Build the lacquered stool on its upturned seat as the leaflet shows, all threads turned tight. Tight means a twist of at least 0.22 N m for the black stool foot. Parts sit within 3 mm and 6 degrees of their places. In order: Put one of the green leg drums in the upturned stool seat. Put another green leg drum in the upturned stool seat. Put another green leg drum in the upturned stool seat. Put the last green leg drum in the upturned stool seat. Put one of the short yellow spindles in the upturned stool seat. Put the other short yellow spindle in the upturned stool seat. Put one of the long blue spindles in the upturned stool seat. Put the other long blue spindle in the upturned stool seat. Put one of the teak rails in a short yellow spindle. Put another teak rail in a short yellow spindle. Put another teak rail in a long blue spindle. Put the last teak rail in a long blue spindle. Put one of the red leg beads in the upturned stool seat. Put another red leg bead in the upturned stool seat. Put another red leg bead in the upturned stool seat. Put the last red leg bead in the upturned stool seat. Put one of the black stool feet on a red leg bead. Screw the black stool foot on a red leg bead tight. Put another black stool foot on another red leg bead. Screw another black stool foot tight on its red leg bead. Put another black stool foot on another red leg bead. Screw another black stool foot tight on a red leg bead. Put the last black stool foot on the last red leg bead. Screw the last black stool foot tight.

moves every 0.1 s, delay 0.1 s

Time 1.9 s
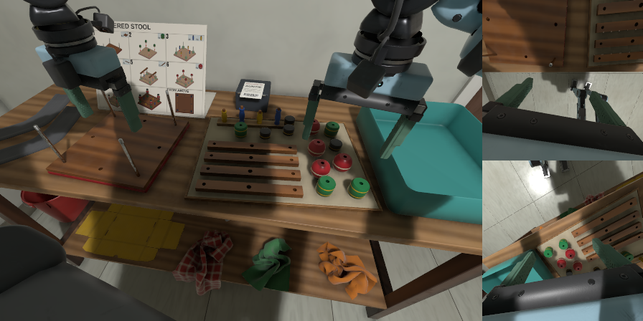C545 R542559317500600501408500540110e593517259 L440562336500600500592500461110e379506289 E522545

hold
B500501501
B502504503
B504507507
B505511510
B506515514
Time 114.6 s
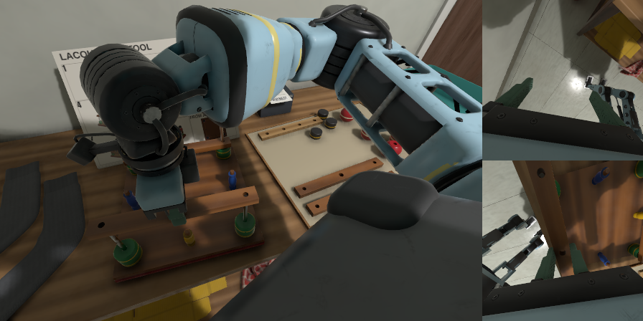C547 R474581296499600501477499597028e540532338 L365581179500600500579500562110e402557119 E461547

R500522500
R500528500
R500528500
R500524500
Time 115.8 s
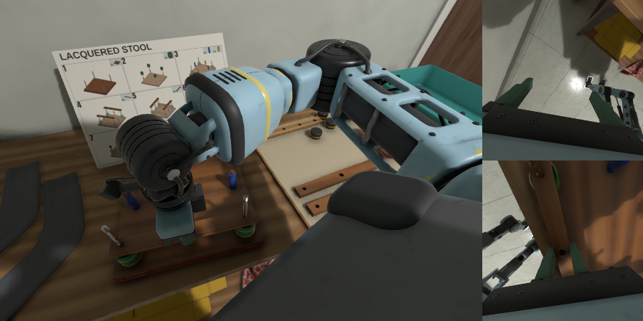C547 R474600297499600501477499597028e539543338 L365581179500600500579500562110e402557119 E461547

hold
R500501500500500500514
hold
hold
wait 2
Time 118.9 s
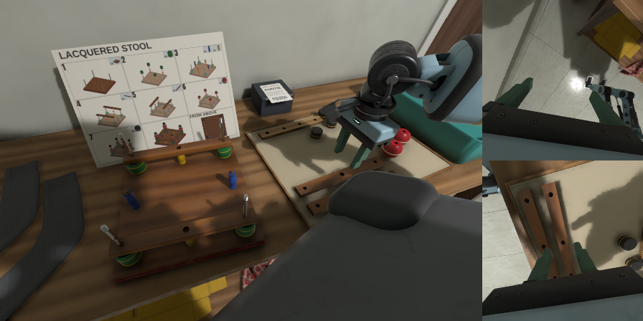C547 R565597340499600501463499593045e631542298 L365580179500600500579500562110e402557119 E461547

R505509501
hold
hold
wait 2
R500511500
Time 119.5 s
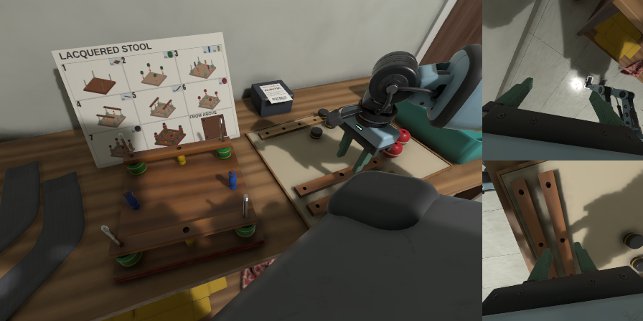C547 R567599340499600501463499593045e631542297 L365581179500600500579500562110e402557119 E461547

R500522500
R499527500
R499524500
R500519500
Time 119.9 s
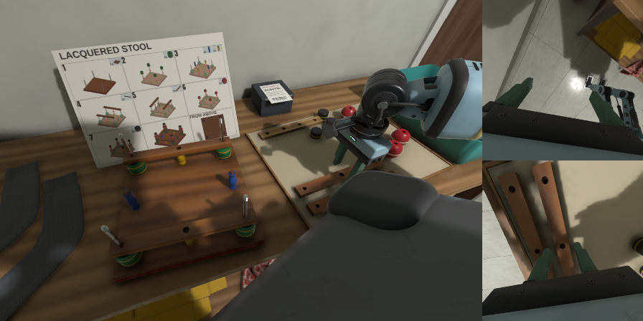C547 R567610341500600501463499593045e631541298 L365581179500600500579500562110e402557119 E461547

R501514500
hold
R500502500
hold
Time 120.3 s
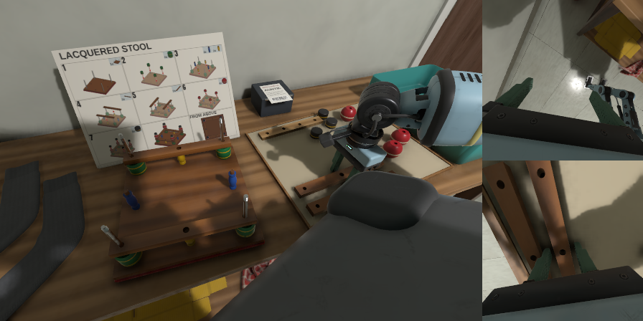C547 R567613341500600501463499593045e630541299 L365581179500600500579500562110e402557119 E461547

R500500500500500500460
R500500500500500500460
R500500500500500500464
hold
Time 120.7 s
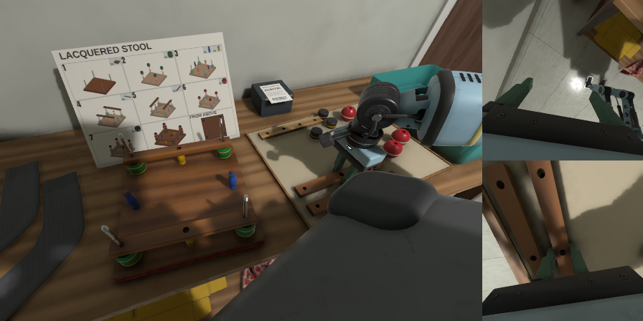C547 R567613341500600501463499593028e630541299 L365581179500600500579500562110e402557119 E461547

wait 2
R499488500
R496475500500501500500
R485466498500504500500
R472463496500507500500
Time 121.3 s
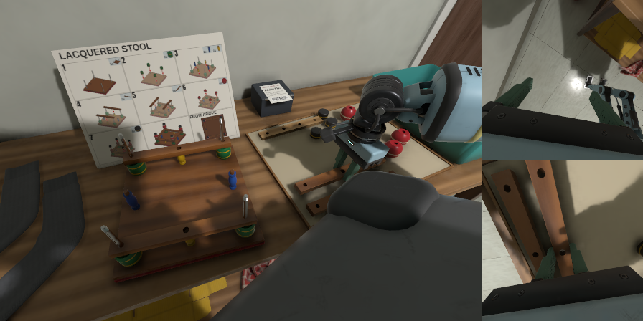C547 R566608341499600501464499593028e630541298 L365581179500600500579500562110e402557119 E461547

R461469495500511500500
R457477494499515500500
R456483494499517500500
R458484495500518500500
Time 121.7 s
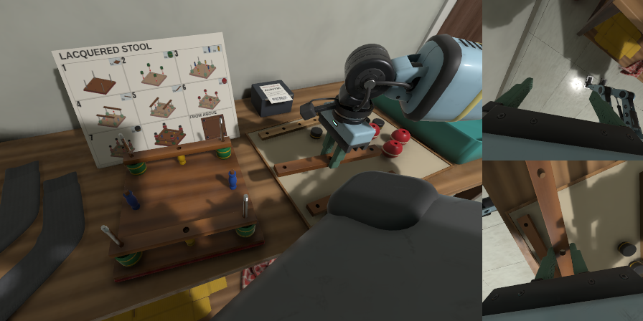C547 R549594338499600500482500598028e620542313 L365581179500600500579500562110e402557119 E461547

R458484494500519500500e467497532
R458485494500519500500e466493530
R458485495500519500500
R459485495500519500500
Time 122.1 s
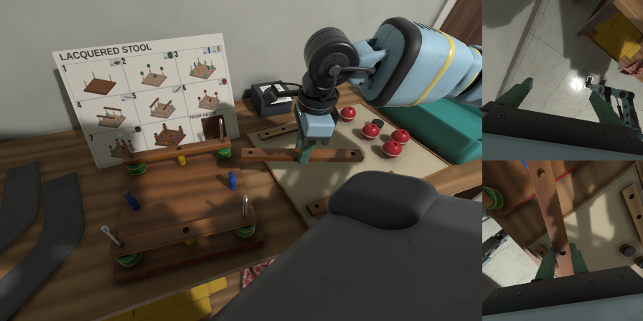C547 R530587336500600500510500599028e604540326 L365581179500600500579500562110e402557119 E461547

R458484494500519501500
R458485495500519501500
R458485495500519500500
R459486494500519500500
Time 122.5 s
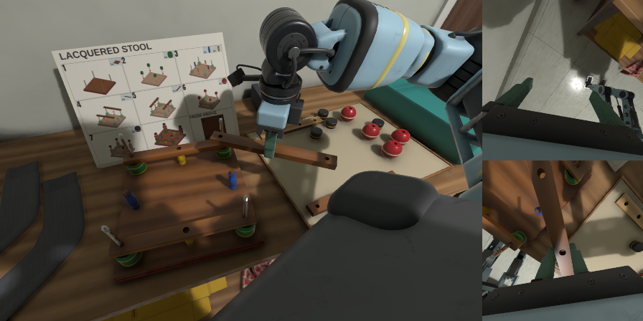C547 R514581334499600500535500594028e591538333 L365581179500600500579500562110e402557119 E461547

R459487494500519501500e459488511
R458488495500519501500
R458489495500519500500
R458490494501519500500
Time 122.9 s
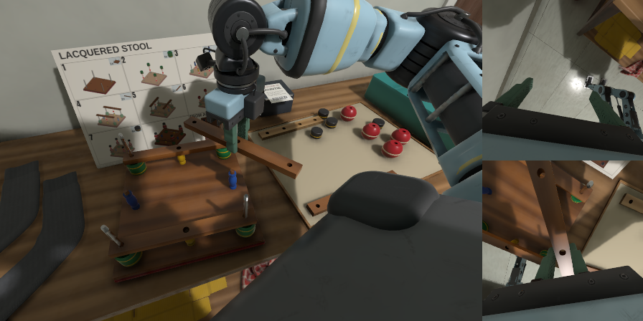C547 R494575332499600500563501578028e568532339 L365580179500600500579500562110e402557119 E461547

R459491494501518500500
R459492495500518501500
R459494495500519501500
R458496495500519500500
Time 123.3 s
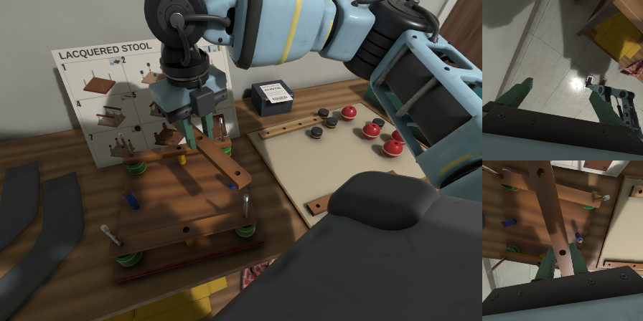C547 R476571329499600500582501557028e550529339 L365580179500600500579500562110e402557119 E461547

R458498494500518500500
R459499494500518501500
R460501495501515501500e463494488
R463503496501511500500
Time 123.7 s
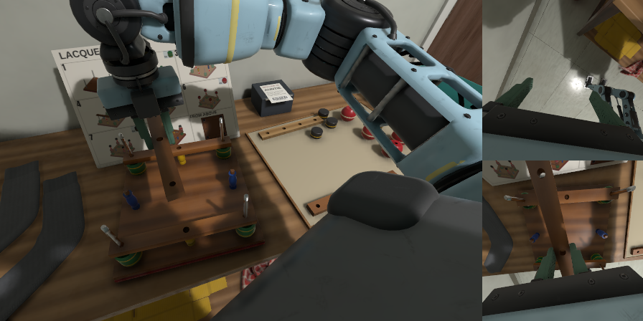C547 R458570327499600500595501533028e532527335 L365580179500600500579500562110e402557119 E461547

R472505496500507500500
R482507497500504500500
R492505499
R498501500
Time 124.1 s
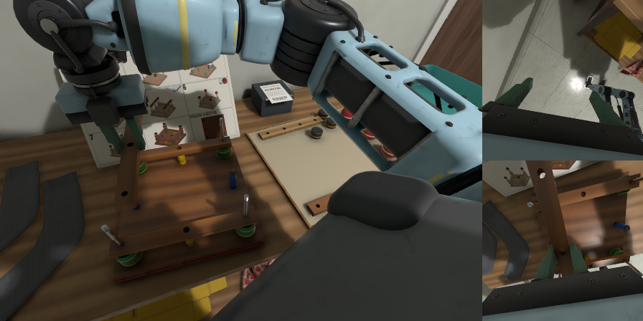C547 R448572326500600500597500524028e524527332 L365581179500600500579500562110e403557119 E461547

R500500500500500501500
hold
hold
R493500492
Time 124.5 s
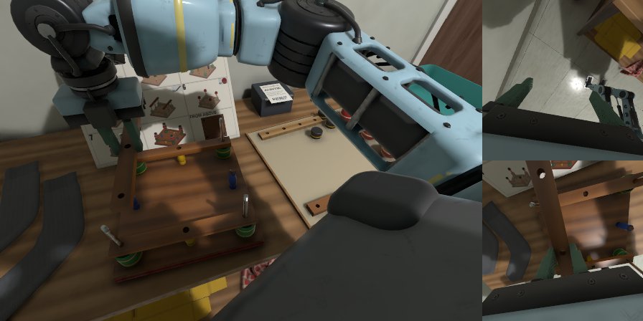C547 R447573326499600501597501523028e524528332 L365581179500600500579500562110e402557119 E461547

R487502484
R483504480
R485505482
R490508488
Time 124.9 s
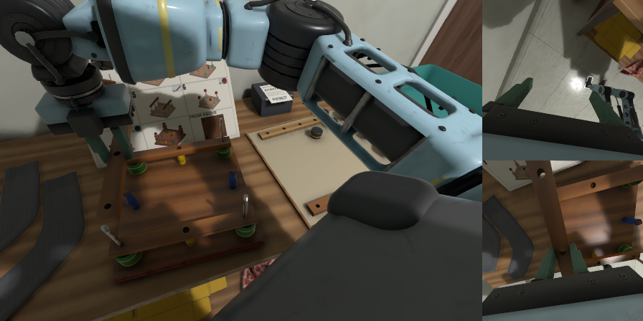C547 R442574320499600500597501523028e519528329 L365581179500600500579500562110e402557119 E461547

R496512495
R500512499
R500510500500500500500
R500506500
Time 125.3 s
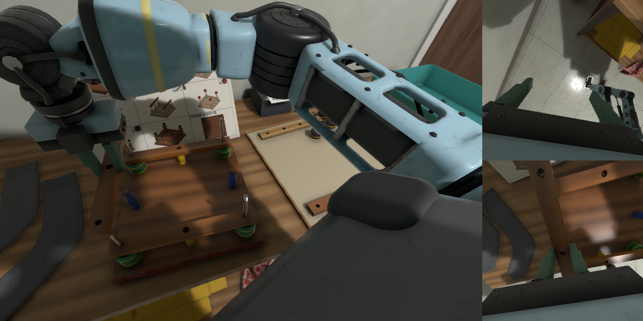C547 R440578317499600501597501523028e516530328 L365581179500600500579500562110e402557119 E461547

hold
hold
R500512500
R500524500
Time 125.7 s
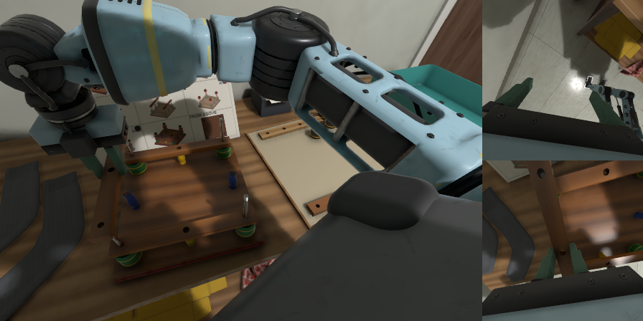C547 R439580317499600501597501523028e516531328 L365581179500600500579500562110e402557119 E461547

R500528501
R500524501
R500518500
R500514500
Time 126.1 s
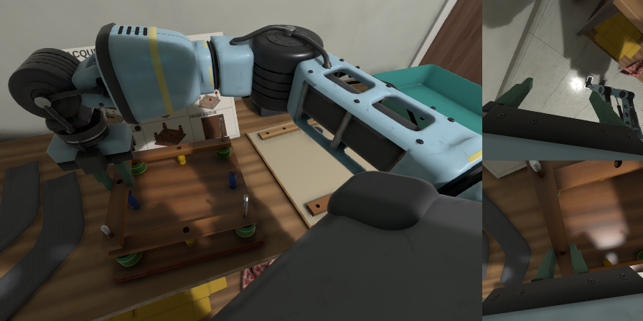C547 R439590317499600500597500523028e516536329 L365581179500600500579500562110e402557119 E461547

R500510500
R500508500
R500505500
hold
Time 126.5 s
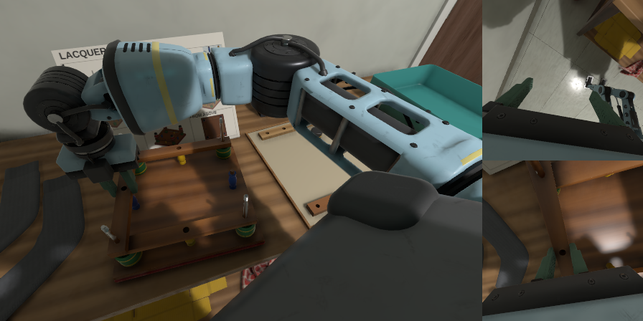C547 R439596317499600501597500523028e516539329 L365581179500600500579500562110e402557119 E461547

hold
R500500500500500500514
hold
hold
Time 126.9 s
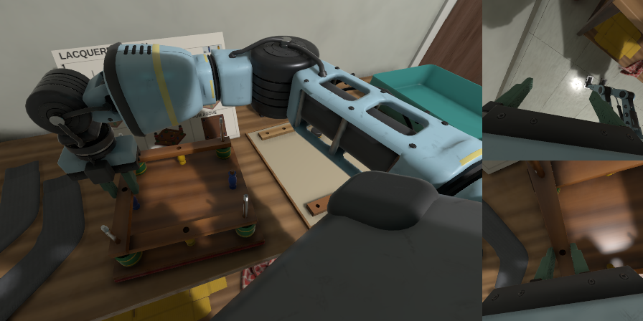C547 R439596317499600500597500523037e516539329 L365581179500600500579500562110e402557119 E461547

hold
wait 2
R501489500
R506479501500501500493
R521478505500504500500
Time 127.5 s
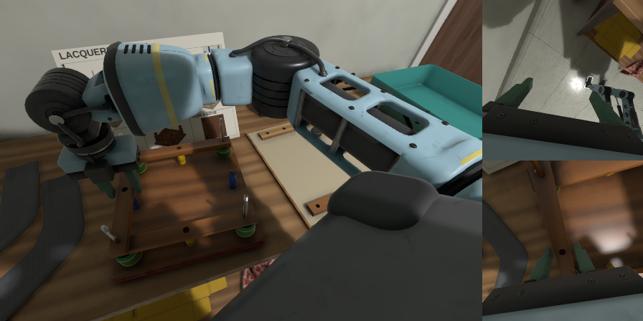C547 R440593317499600500597501523042e517537329 L365581179500600500579500562110e402557119 E461547

R538484509500508500500
R548491511500511500500
R551497511500514500500e548495517
R551500510500516499500e550497514
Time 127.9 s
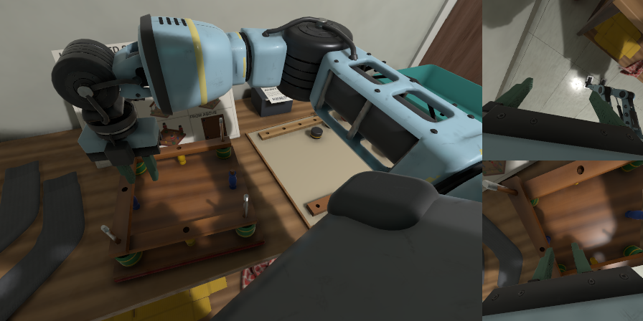C547 R456587321499600501599501510035e535534337 L365581179500600500579500562110e402557119 E461547

R551500509499517499500e549497510
R553501509499518499500e553500508
R553501509500518500500e553501504
R553503508500518499500
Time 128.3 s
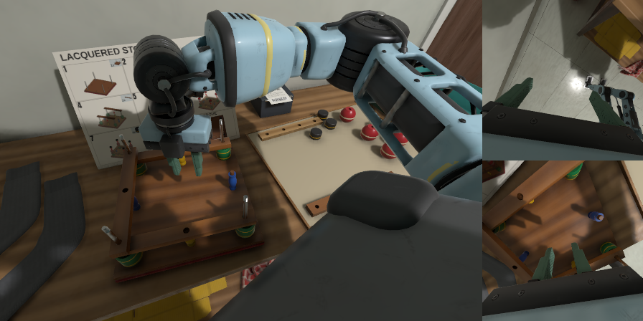C547 R476587324499600501599501488035e552534340 L365581179500600500579500562110e402557119 E461547

R551500507500518500500
R553505506499517499500
R552504506500517500500
R552505505500518500500
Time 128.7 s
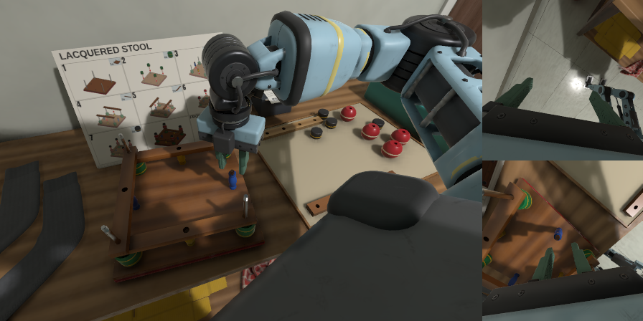C547 R502588328499600501591501459035e582536337 L365581179500600500579500562110e402557119 E461547

R552506505500517499500
R552506504499517499500
R552507503499517500500
R552507502500517500500
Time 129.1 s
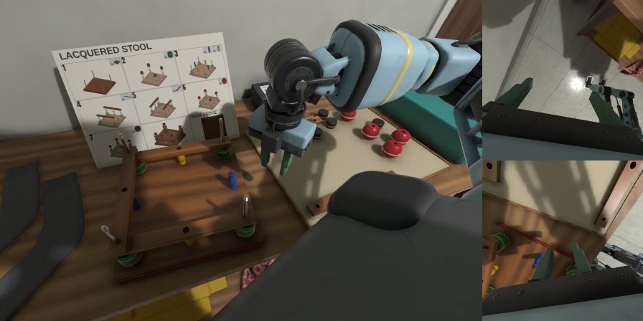C547 R522591329499600501579501439035e599539329 L365581179500600500579500562110e402557119 E461547

R552507502500517499500
R552508502500517499500
R551509501500517499500
R551508500500516500500e537507453
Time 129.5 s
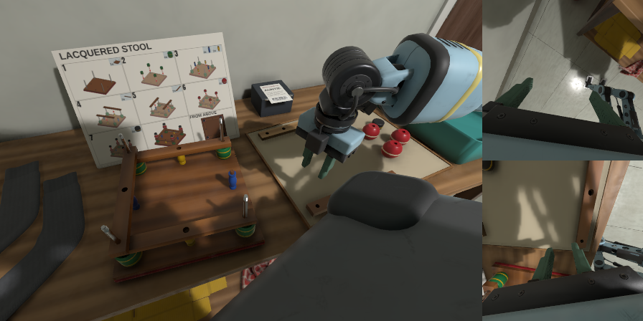C547 R547595330499600501558501419035e624542307 L365581179500600500579500562110e402557119 E461547

R550508499500515500500e532509451
R544508498500512500500e524508457
R537507499500508499500
R527505500500505499500
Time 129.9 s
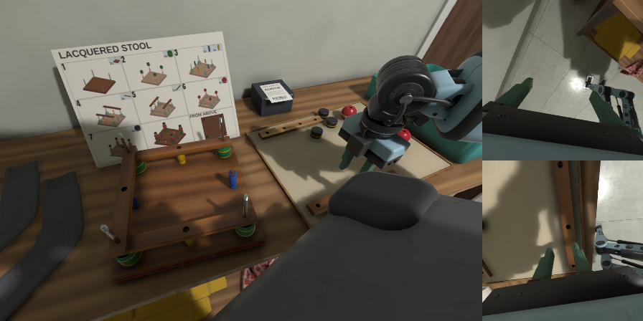C547 R565598329499600501542501409035e634545292 L365580179500600500579500562110e402557119 E461547

R519504499500503500500
R509501500
R503500500
hold
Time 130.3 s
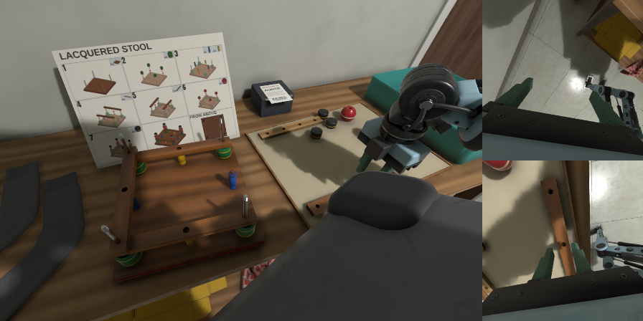C547 R574600329499600501537501407035e637546283 L365581179500600500579500562110e402557119 E461547

hold
hold
R500511500
R500523500
R500527500
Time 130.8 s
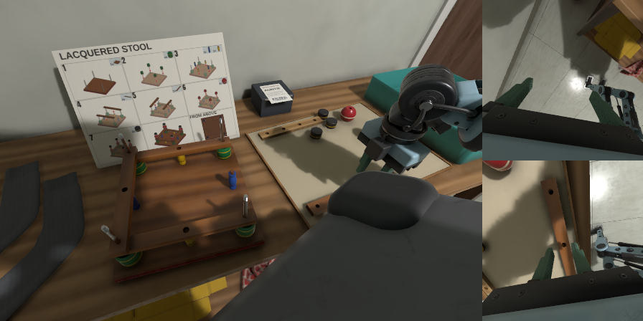C547 R574603329499600501537501407035e637545283 L365581179500600500579500562110e402557119 E461547

R500524500500501500500e499501503
R500519500e499503503
R500513501
R500507500
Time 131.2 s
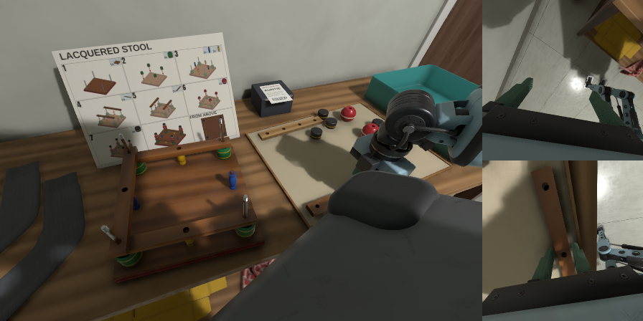C547 R574613329499600501537501407035e637546284 L365581179500600500579500562110e402557119 E461547

hold
hold
R500499500500500500465
hold
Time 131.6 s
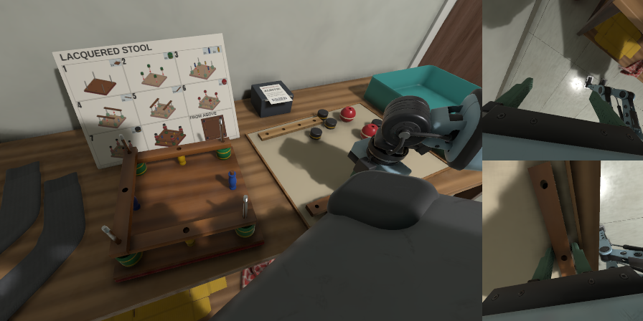C547 R574614329499600501537501407035e637546285 L365581179500600500579500562110e402557119 E461547

R500500500
hold
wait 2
R500489500
R497477500500499500500
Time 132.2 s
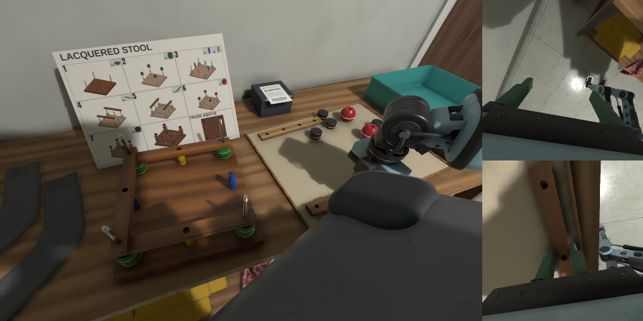C547 R574614329499600501537501407027e637546284 L365581179500600500579500562110e402557119 E461547

R486468502500495500500
R476464504500491500500e490502525
R471471504500487499500
R470481504500484500500
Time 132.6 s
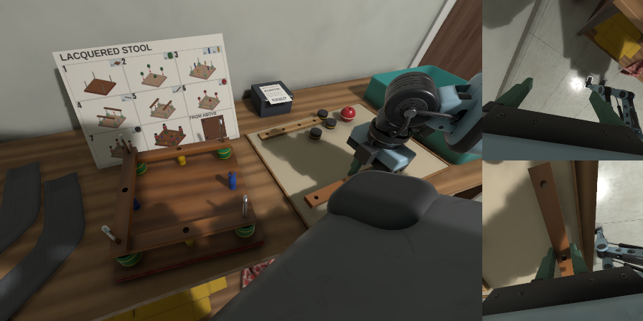C547 R569601330499600501543501410027e635546289 L365581179500600500579500562110e402557119 E461547

R470487504499482500500
R470488504500482500500
R471489504500482500500
R471489504500482501500
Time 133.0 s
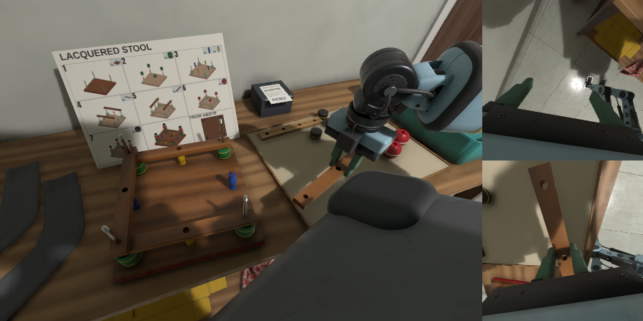C547 R556594332500600500565500424027e628544303 L365581179500600500579500562110e402557119 E461547

R471489503500482501500
R472489504500482500500
R472489504500482500500
R471489504500482500500
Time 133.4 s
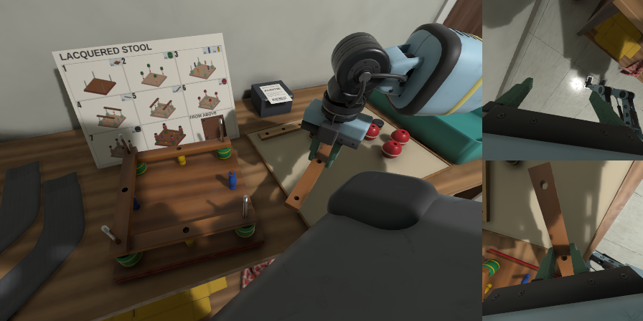C547 R542589334500600500585500447027e616541317 L365581179500600500579500562110e402557119 E461547

R471489504500483500500
R471489503500483501500
R471489503500482501500
R472489504500482500500
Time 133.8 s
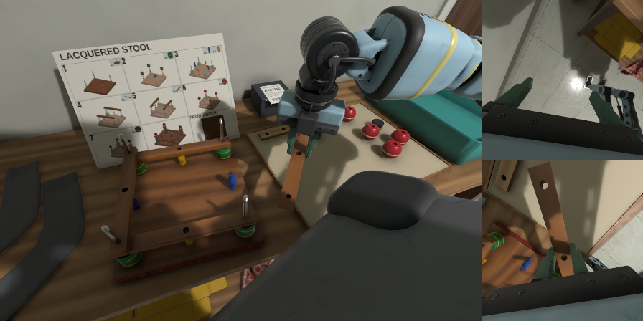C547 R531584335499600500595501468027e607539324 L365581179500600500579500562110e402557119 E461547

R471489504500482500500
R471489504500482500500e472490514 Le500501500
R472489503500482500500
R472489503500483500500
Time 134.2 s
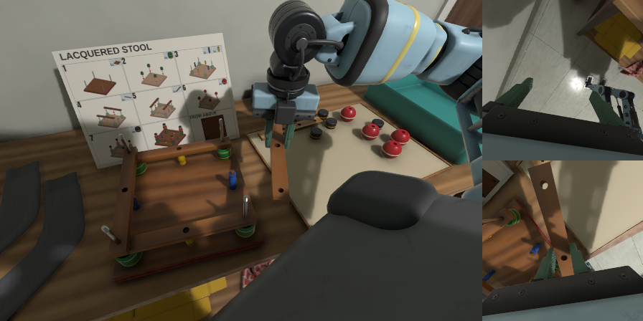C547 R517579337500600500600500499027e592534333 L365581179500600500579500562110e402557119 E461547

R473489504501485501500
R474490504501488501500
R478492503500491500500
R483494502500494500500
